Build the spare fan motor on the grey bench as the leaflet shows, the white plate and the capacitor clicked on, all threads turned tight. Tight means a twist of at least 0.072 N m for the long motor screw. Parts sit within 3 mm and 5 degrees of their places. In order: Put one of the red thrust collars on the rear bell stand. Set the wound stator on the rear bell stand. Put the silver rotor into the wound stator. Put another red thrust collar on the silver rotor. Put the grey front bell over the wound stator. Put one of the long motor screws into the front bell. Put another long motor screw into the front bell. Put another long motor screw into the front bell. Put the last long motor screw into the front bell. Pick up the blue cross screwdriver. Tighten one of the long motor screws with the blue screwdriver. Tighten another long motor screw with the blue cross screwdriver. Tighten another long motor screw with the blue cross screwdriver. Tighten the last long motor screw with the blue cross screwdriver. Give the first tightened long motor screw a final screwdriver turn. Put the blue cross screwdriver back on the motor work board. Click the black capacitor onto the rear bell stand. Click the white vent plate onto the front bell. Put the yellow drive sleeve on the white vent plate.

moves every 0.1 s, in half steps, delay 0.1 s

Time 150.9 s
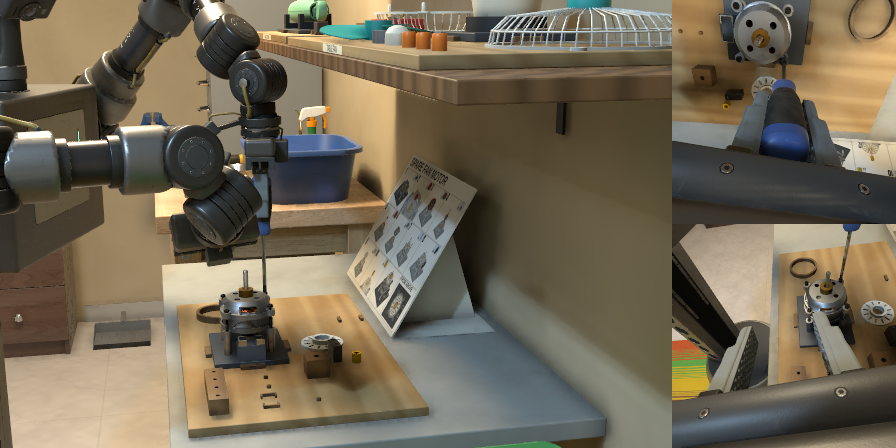C513 R452583567477547585595493530052e401543491 L468582621500600500495500600029e433487673

L500494500500470500500
L500492498498440500500
L500496500498404500500
L500500500500380500500
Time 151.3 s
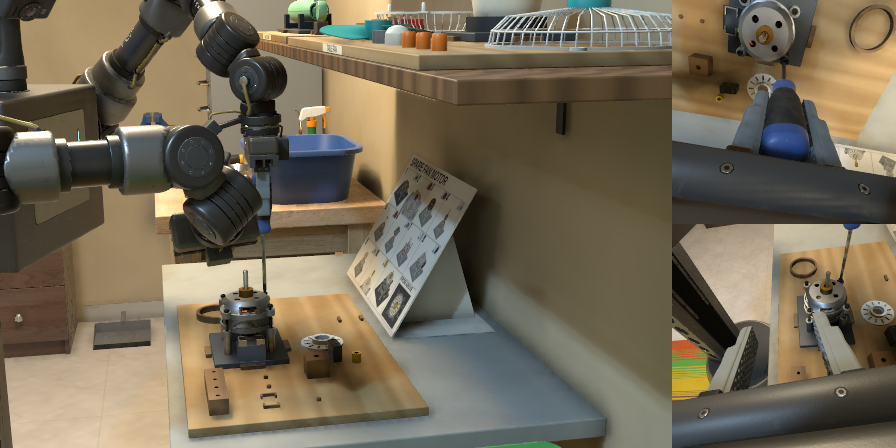C513 R452583567477547585595493530052e401543491 L468581620500600500476500597029e434487674

L500502502500372502500
L500502500500368500500
L500502500500368500500
L500502500500368500500
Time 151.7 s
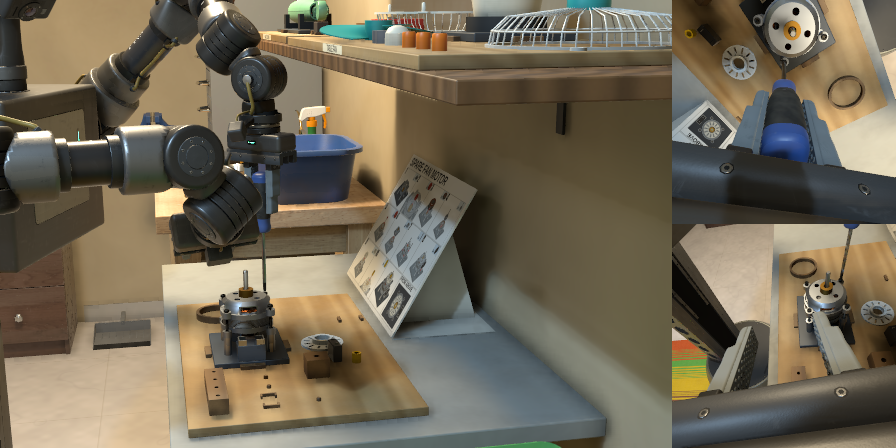C513 R452583567477547585595493530052e401543491 L468581620500600500411500546029e440491677

L498502500500368500500
L500502500500368500500
L500502500500368500500
L500502502500368500500e515516505
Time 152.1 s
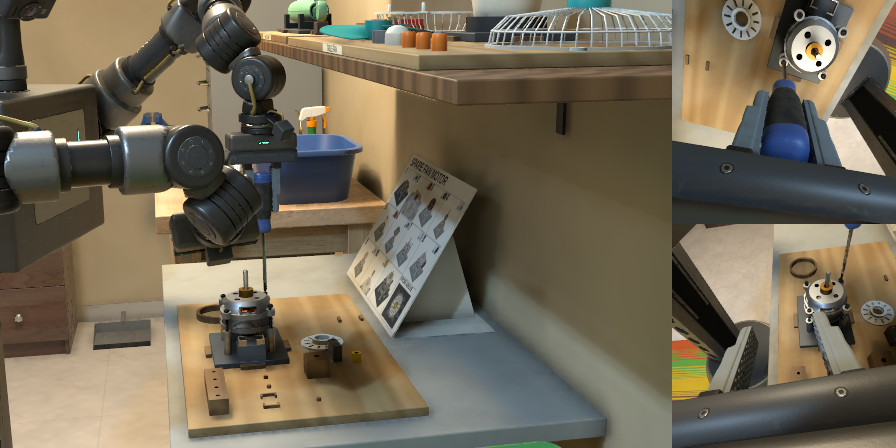C513 R452583567477547585595493530052e401543491 L468581620500600500408500460029e445496679

L498502502500368500500
L498502500500368500500e504506501
L498502500500368500500e498498498
L500502500500370500500e493494497
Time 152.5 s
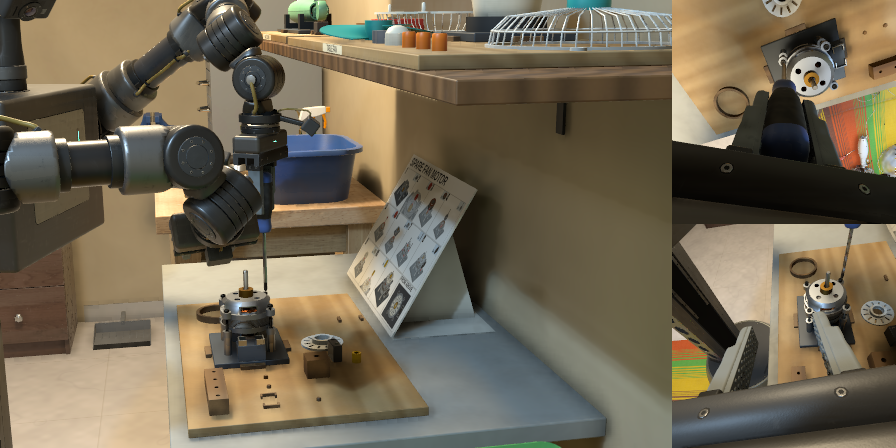C513 R452583567477547585595493530052e401543491 L468581620500600500475500403029e448500680

L500500500500368500500e494492499
L500502500500368502500e498496498
L500502500500368502500e496492499
L498502500500368500500e498496500
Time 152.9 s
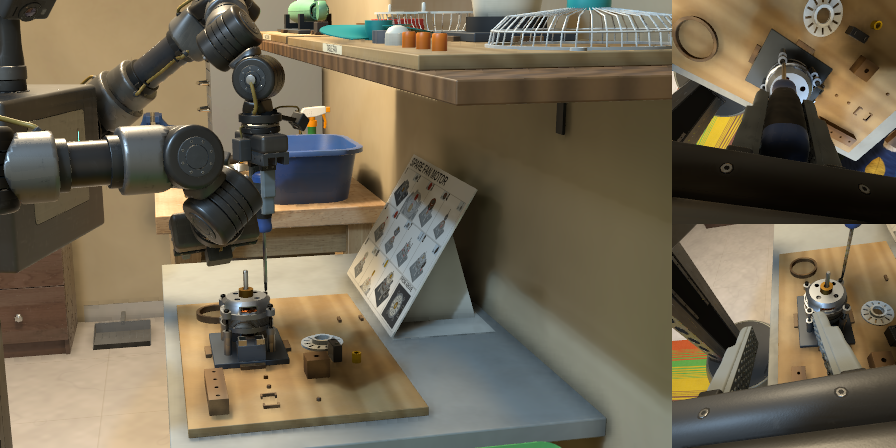C513 R452583567477547585595493530052e401543491 L468581620500600500559500419029e448500679

L498502502500370500500e496494501
L498506502500382500500
L500512502500400500500
L500514500500460500500
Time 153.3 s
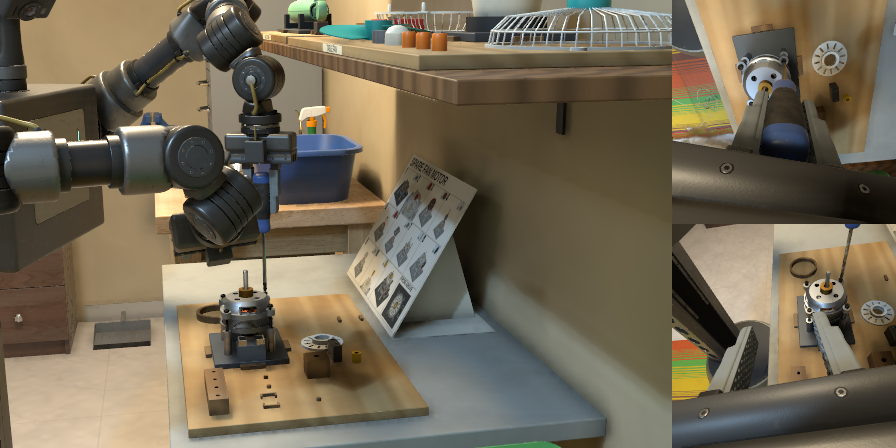C513 R452583567477547585595493530052e401543491 L468581620500600500600500493029e449501680

L500510500500540500500
L500506500500604500500
L500506500500628500500
L500506500500632500500
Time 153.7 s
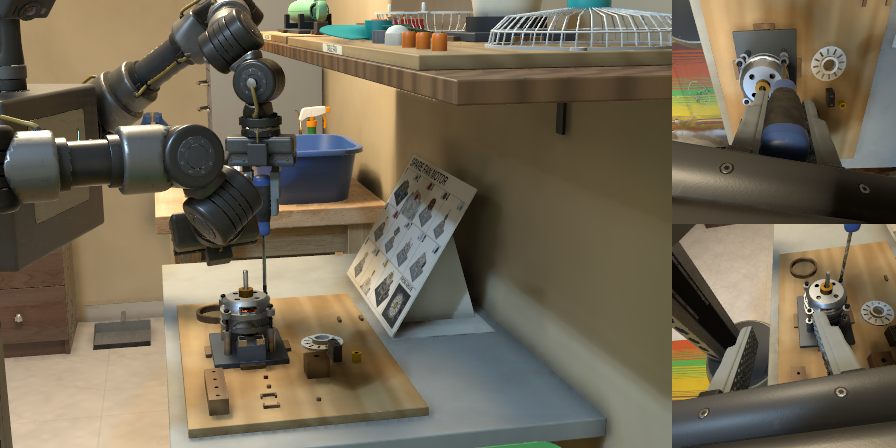C513 R452583567477547585595492530052e401543491 L468582620500600500598500483029e449501679

L500506500500634500500
L500506500500634500500e472468493
L500506500500634498500
L500506500500634498500
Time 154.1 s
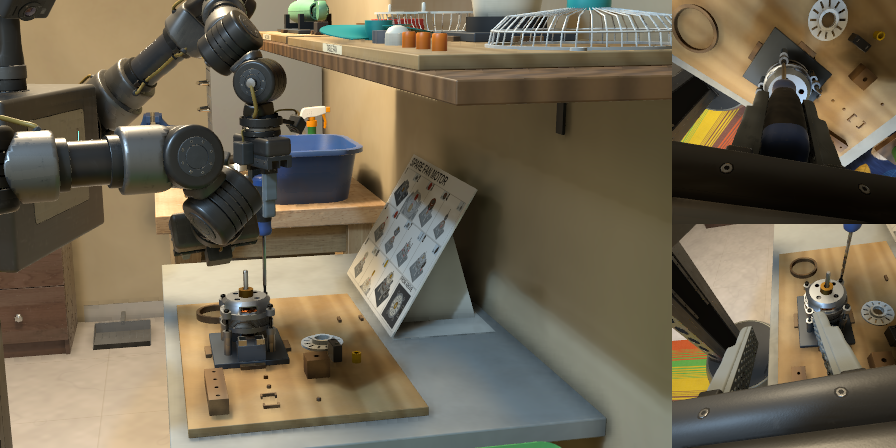C513 R452583567477547585595493530052e401543491 L468582620499600500549500413029e446497678

L500506500500634498500
L502506500500634500500e468470490
L502506500500634500500
L500506500500634498500
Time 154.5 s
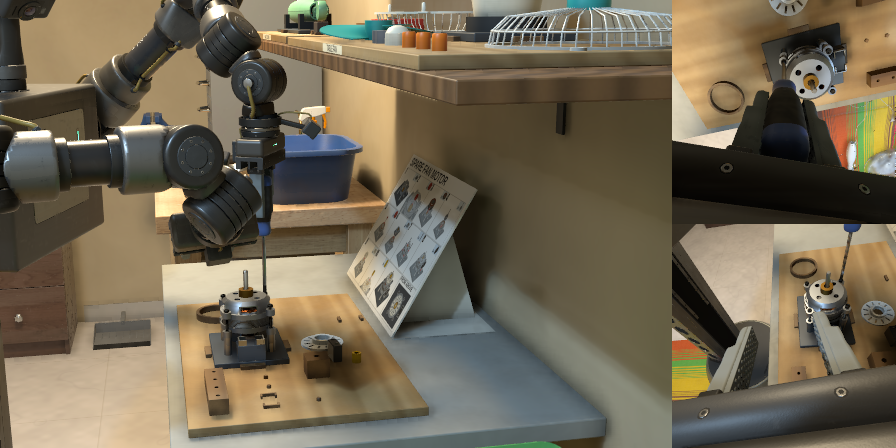C513 R452583567477547585595493530052e401543491 L468582621499600500463500407029e441492677

L500506500498632498500e479482496
L500506500498632498500e488490500
L502506500498632500500e494494499
L502506498498632500500e496496501
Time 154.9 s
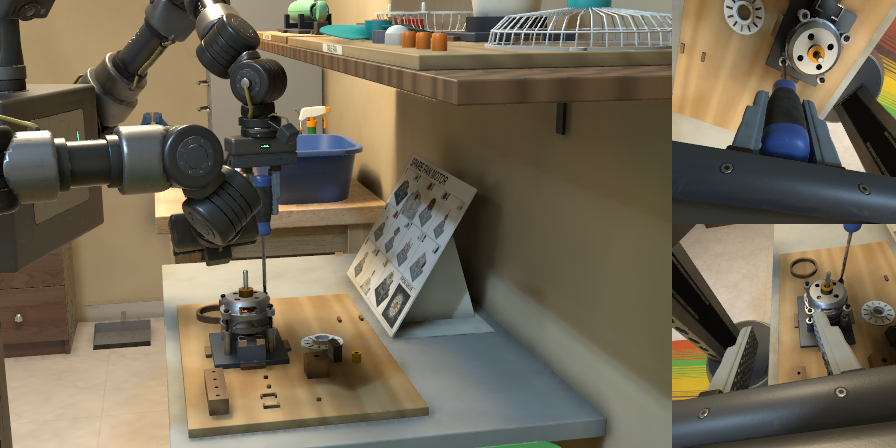C513 R452583567477547585595492530052e401543491 L468582621500600500404500471029e437489675

L502506498498634500500e498498502
L500506498498632498500e496496503
L500506498498634500500e501498506
L500506498498636500500
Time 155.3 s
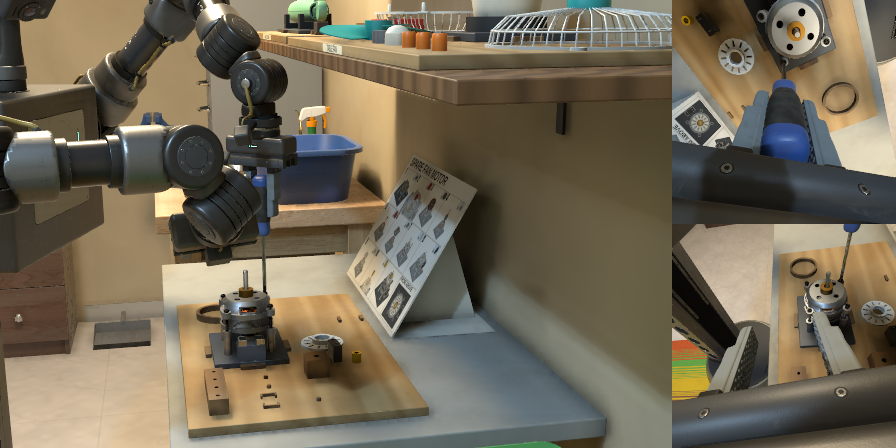C513 R452583567477547585595493530052e401543491 L468582621500600501417500555029e436489674

L502506500498634500500
L500506500498606500500
L500506498498560500500
hold
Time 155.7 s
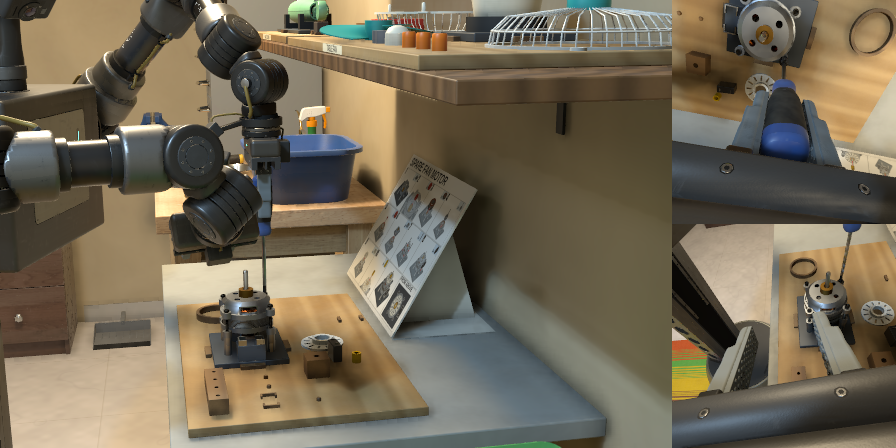C513 R452583567477547585595492530052e401543491 L468582621500600500486500599029e434487673

hold
hold
L500498500498482500500
L500494500498456500500
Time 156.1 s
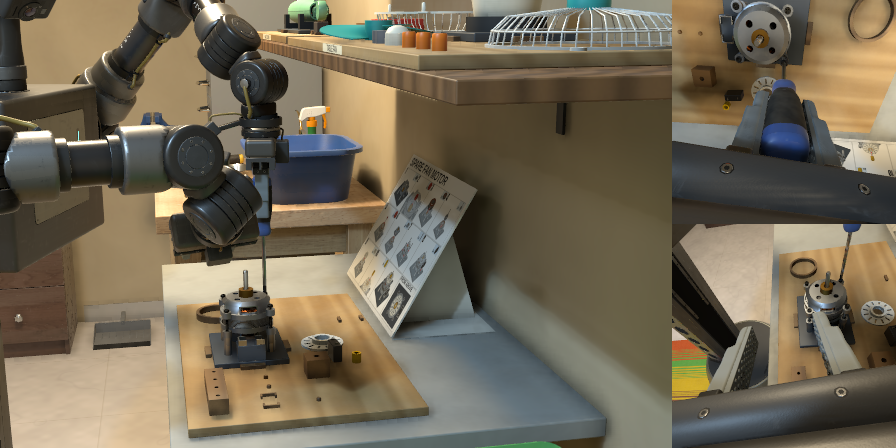C513 R452583567477547585595493530052e401543491 L468582621500600501495499600029e433487672

L500492500498420500500
L500496500500390500500
L498500500500372500500
L498502500500370500500
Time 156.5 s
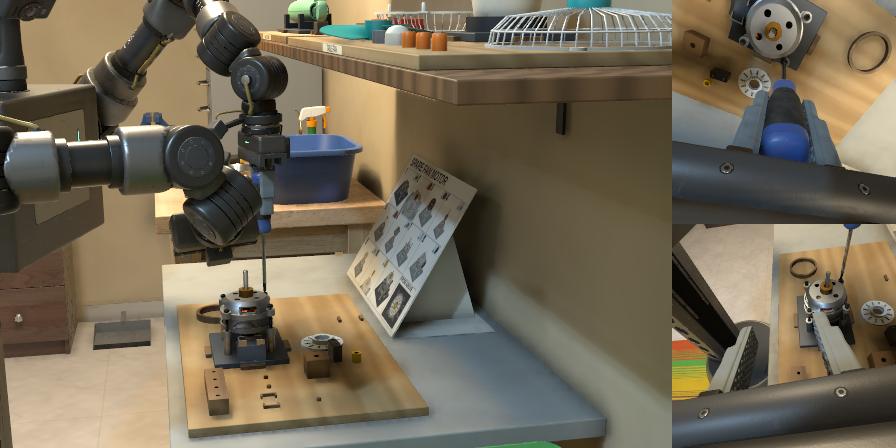C513 R452583567477547585595493530052e401543491 L468581620500600500449500586029e436488675

L500502500500370500500
L500502500500370500500
L500502500500368500500
L500502500500368500500
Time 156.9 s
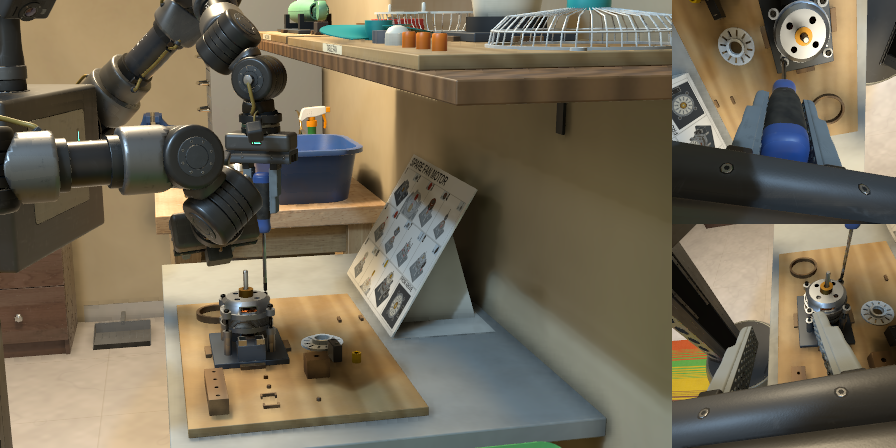C513 R452583567477547585595493530052e401543491 L468581620500600499401500515029e442493678

L500502500500368500500
L498502502500370500500
L498502502500370502500
L498502500500368502500e508510501
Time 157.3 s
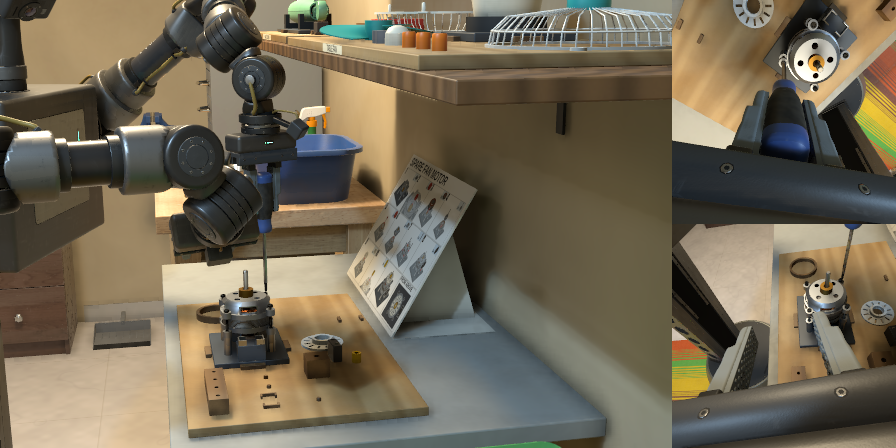C513 R452583567477547585595493530052e401543491 L468581620500600500426500432029e447498679

L500504500500368500500e500500498
L500502500502366500500e493492497
L498502500500368500500e494492499
L498500500500368500500e496494499
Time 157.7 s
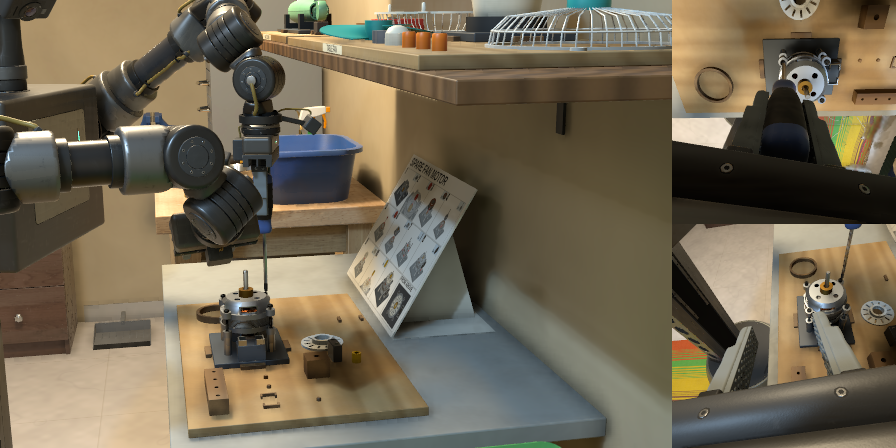C513 R452583567477547585595493530052e401543491 L468581620500600500507500400029e448500680

L500502500500368500500e494494501
L500502500500368500500e498498500
L500502500500368500500e496494501
L498502500500372500500e498498502
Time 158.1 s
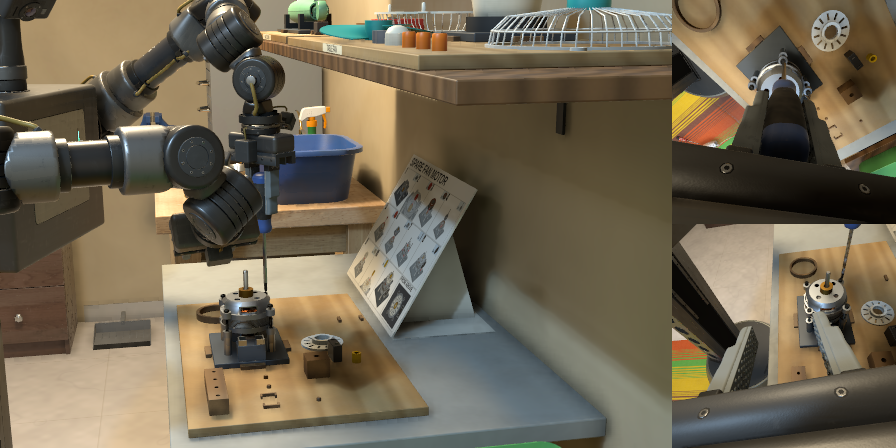C513 R452583567477547585595493530052e401543491 L468581620500600500583500444029e448500679

L500508502500390500500e496494501
L500514502500424502500e498498500
L500512500500502502500e492490499
L500508500500576500500e488486500
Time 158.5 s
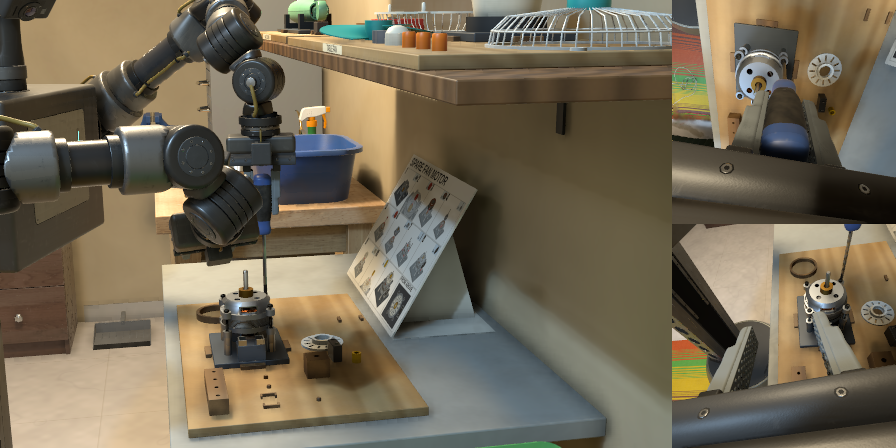C513 R452583567477547585595493530052e401543491 L468582620500600500599500514029e449501679

L498506500500622498500
L500506500500632498500
L500506500500634500500
L500506500500634500500
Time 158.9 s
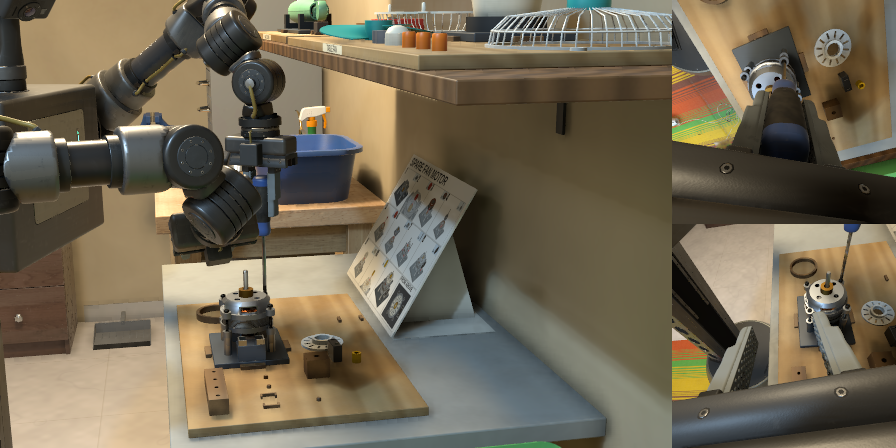C513 R452583567477547585595492530052e401543491 L468582620500600500588500452029e446498679

L500506500500634500500e472470493
L500506500500634498500
L500506500500634498500
L500506500500634498500e467472488
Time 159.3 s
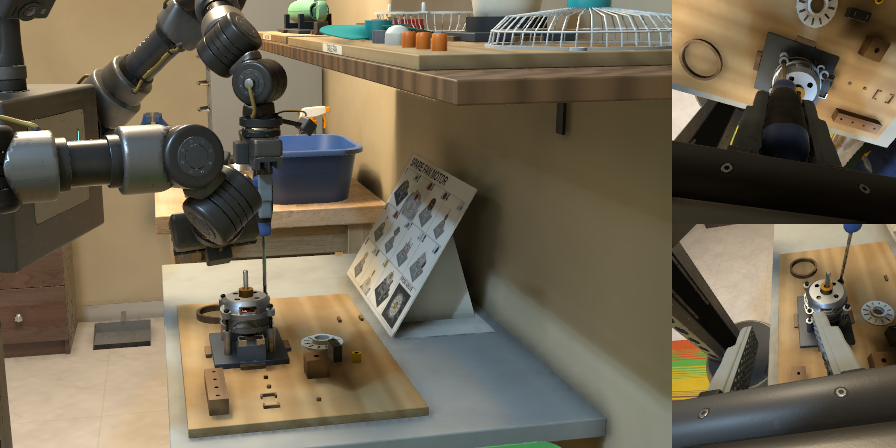C513 R452583567477547585595492530052e401543491 L468582621500600500518500402029e442493677

L502506500500634500500
L502506500500632500500e478482492
L500506500500634498500e489490498
L500506500498634498500
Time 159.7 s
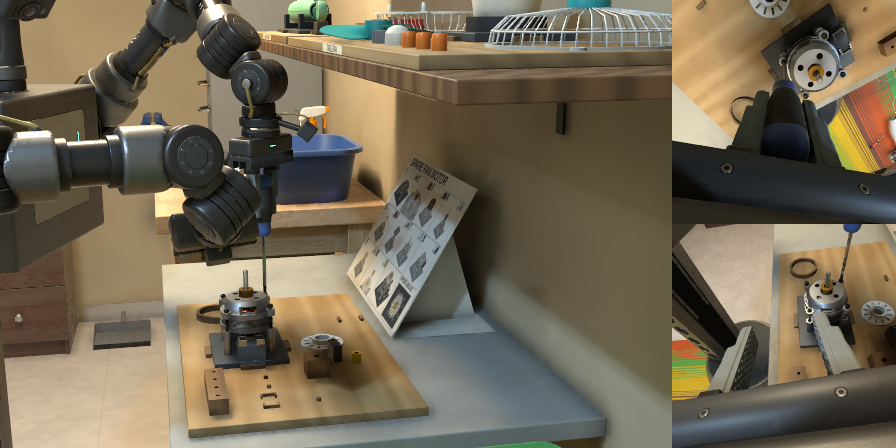C513 R452583567477547585595493530052e401543491 L468582621499600500434500424029e437490675

L502506500498634500500e496496503
L502506500498634500500e503500506
L502506498498634500500e503500506
L500506498498634500500e499496504
